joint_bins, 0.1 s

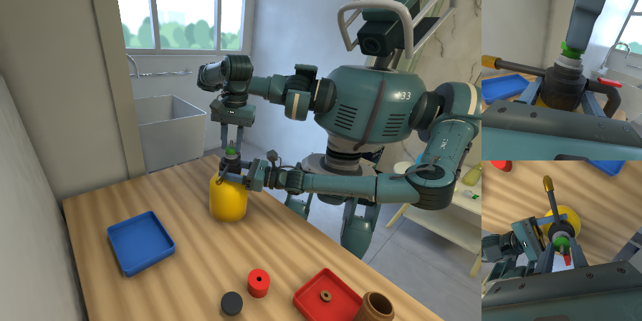R joints 137 89 -118 130 -77 104 37, 300 -359 246, 1 0 -100, 9 -100 0, 31. L joints 71 -18 -112 78 -61 -25 -41, 300 -370 166, 9 -100 0, -100 -9 0, 67. Torso joints 432. Base. Camera 851 -161 534, -83 -25 -50, -33 94 7

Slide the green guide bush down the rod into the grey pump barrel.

128 128 128 128 128 128 128 1 128 128 128 128 128 128 128 134 128 128 128 128
